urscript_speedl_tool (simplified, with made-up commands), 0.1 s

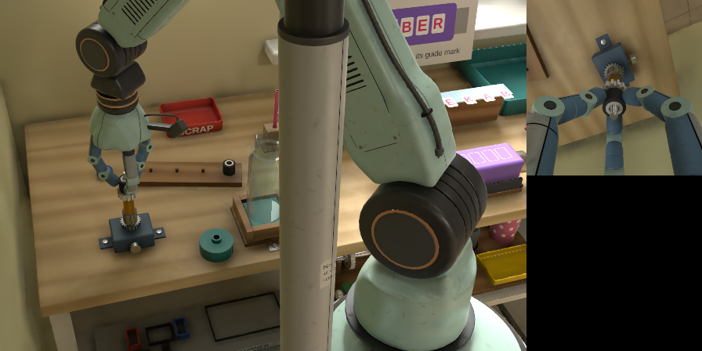R -185 749 833, 0 100 0, -59 0 -81, 21, tips 0 -18 147, 16 9 147, -16 9 147. Base. Camera 889, 3 66 75, 100 -5 0

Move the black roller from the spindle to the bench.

speedl(in_tool([0.000, 0.000, 0.000, 0.00, 0.00, 0.00]), a=5)
rq_move(247)
set_thumb([0.000, 0.030, -0.014])
set_index([-0.041, -0.025, -0.019])
set_middle([0.038, -0.021, -0.018])
set_base([0.000, 0.000, 0.00])
